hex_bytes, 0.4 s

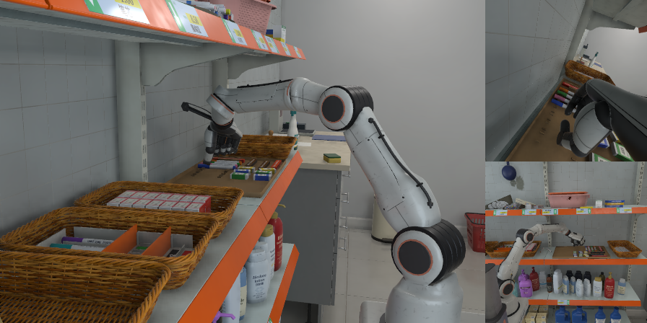R -107 314 1584, -24 95 22, 20 -17 96, 3, tips 24 49 154, 26 85 156, 9 61 105, -14 57 94, -30 56 85. Base. Camera 357, 0 19 98, 100 -1 0

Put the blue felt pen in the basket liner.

788ADB91B7CF8217DDFA1800800800800800800800800800800800800800800800800800800
